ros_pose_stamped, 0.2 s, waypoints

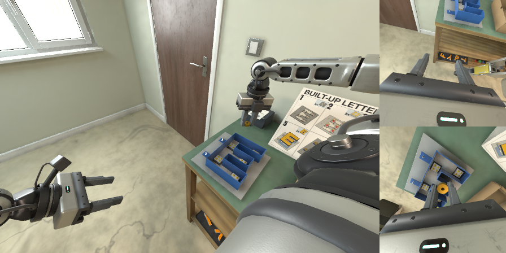R 309 -518 180, -1 0 -100, -64 -77 0, 24. L 394 -10 139, 1 -77 -64, -100 0 0, 64. Base. Head -39 39. Camera 106 -54 527, 60 -49 -63, -63 -77 0
right_pose: {position: {x: 0.3089, y: -0.5184, z: 0.1804}, orientation: {x: 0.940, y: -0.341, z: -0.003, w: 0.000}}
right_gripper: {position: 0.0243}
left_pose: {position: {x: 0.3942, y: -0.0097, z: 0.1386}, orientation: {x: 0.642, y: -0.640, z: 0.301, w: 0.297}}
left_gripper: {position: 0.0644}
base: {forward: 0.0000, left: 0.0000, turn_left: 0.000}
head: {pan: -0.684, tilt: 0.683}

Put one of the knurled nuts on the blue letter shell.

right_pose: {position: {x: 0.3896, y: -0.5152, z: 0.1246}, orientation: {x: 0.964, y: -0.266, z: -0.001, w: 0.001}}
right_gripper: {position: 0.0000}
left_pose: {position: {x: 0.3942, y: -0.0098, z: 0.1386}, orientation: {x: 0.639, y: -0.642, z: 0.300, w: 0.299}}
base: {forward: 0.0002, left: 0.0000, turn_left: 0.000}
head: {pan: -0.681, tilt: 0.683}
